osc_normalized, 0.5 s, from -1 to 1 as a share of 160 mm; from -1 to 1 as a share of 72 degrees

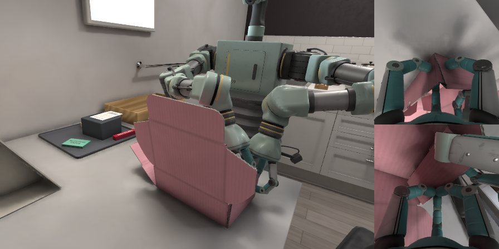R 550 229 76, 10 46 -88, -19 88 44, 3, tips 0 -10 133, 8 1 132, -8 7 133. L 466 221 29, 32 -8 -94, 44 89 8, 30, tips 0 26 131, 15 -11 130, -21 -14 130. Base. Camera 978 379 381, -76 -56 -34, -61 79 5

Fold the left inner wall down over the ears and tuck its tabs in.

[-0.036, -0.251, 0.280, -0.078, -0.056, 0.097, 0.81, 0.000, -0.027, 0.002, -0.007, 0.019, -0.023, -0.033, 0.044, 0.008, 0.003, 0.003, -0.003, 0.000, 0.000, 0.000, 0.80, 0.000, -0.007, -0.008, 0.000, 0.000, 0.000, -0.009, 0.000, 0.007, 0.000, 0.000, 0.000]
